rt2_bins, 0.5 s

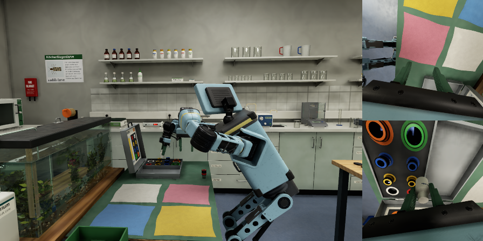R 607 -188 126, 24 11 -96, -38 92 1, 32. L 400 199 254, 1 -1 -100, 100 -1 1, 55. Base. Camera 313 1511 579, 9 -99 -12, -100 -9 -1

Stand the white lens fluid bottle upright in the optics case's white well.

0 184 75 128 129 127 83 214 128 128 128 128 128 128 127 128 128 128
